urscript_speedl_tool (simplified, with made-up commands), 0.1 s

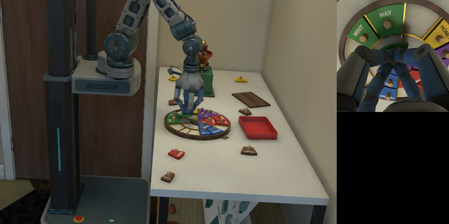R 121 715 1687, 0 100 1, 99 0 15, 6, tips 0 -11 157, 13 0 157, 0 15 157, -13 0 157. Base. Camera 783, 2 40 92, 100 -6 0

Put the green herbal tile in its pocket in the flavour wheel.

speedl(in_tool([-0.007, -0.005, 0.038, 0.03, -0.07, -0.10]), a=5)
rq_move(255)
set_thumb([0.000, 0.000, 0.000])
set_index([0.000, 0.000, 0.000])
set_middle([0.000, 0.000, 0.000])
set_ring([0.000, 0.000, 0.000])
set_base([0.000, 0.000, 0.00])
